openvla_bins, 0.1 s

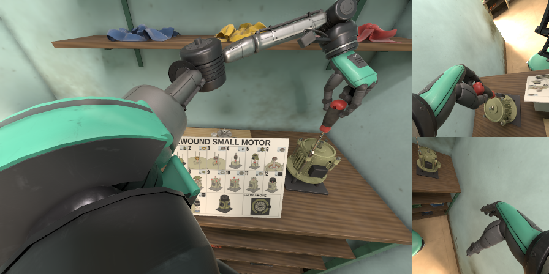R 421 245 -137, 1 77 63, 76 -42 50, 96, tips 15 -12 123, 21 106 124, 4 106 125, -13 107 122, -28 104 102. L 355 -75 405, 10 74 67, -43 -57 70, 14, tips 16 -27 124, 16 -67 125, 7 -45 63, -10 -43 56, -22 -42 51. Base. Head 57 39. Camera 587, -1 -77 -63

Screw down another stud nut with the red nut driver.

128 128 128 128 128 128 255 128 128 128 128 128 128 128 128 128 128 128 128 128 128 128 128 128 128 132 149 149 0 128 128 128 128 128 128 128 128 128 128 128 128 128 128 128 128 128 128 128 128
